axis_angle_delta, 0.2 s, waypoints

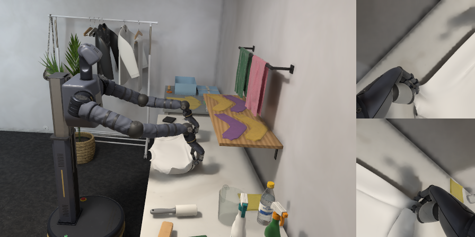R 717 -166 174, -20 0 -98, 98 1 -20, 0, tips 17 51 119, 23 63 127, 2 54 124, -13 51 122, -28 53 109. L 714 235 173, -20 2 -98, -97 10 20, 0, tips 16 -51 120, 22 -61 127, 2 -53 124, -12 -49 121, -28 -51 109. Base. Camera 565 -1775 1042, 2 94 -35, 100 0 6

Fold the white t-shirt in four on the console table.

right position: 1.4 0.0 -1.6; rotation: -0.19 -0.94 -0.27 0.3; thumb: 0.4 2.9 -2.0; index: -0.3 -3.1 -1.4; middle: 0.2 -1.0 -0.5; ring: 0.0 0.1 0.0; little: 0.0 0.0 0.0
left position: 1.6 0.0 -1.6; rotation: 0.41 -0.90 0.11 0.4; thumb: 0.5 -2.9 -2.0; index: -0.4 3.0 -1.5; middle: 0.2 1.0 -0.6; ring: 0.0 0.0 0.0; little: 0.0 -0.1 0.0
base: 0.0 0.0 0.0
